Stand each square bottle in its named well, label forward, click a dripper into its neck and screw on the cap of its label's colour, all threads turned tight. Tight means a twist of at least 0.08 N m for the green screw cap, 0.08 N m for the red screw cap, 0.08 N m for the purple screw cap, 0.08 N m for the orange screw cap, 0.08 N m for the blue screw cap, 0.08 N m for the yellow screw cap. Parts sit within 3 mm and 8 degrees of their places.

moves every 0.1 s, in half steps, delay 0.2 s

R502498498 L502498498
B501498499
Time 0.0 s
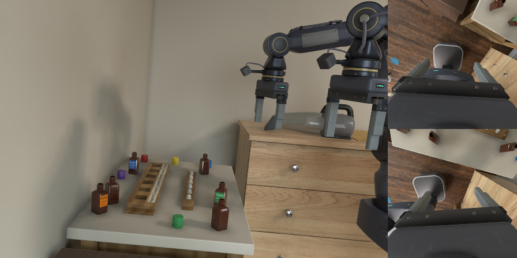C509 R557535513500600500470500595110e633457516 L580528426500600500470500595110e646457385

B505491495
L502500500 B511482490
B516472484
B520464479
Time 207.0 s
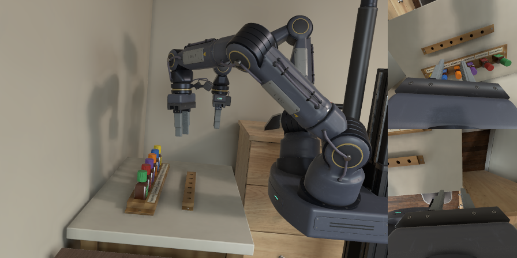C509 R525553590500600500502500600040e593455593 L494551528509599496460500409040e532483466

done
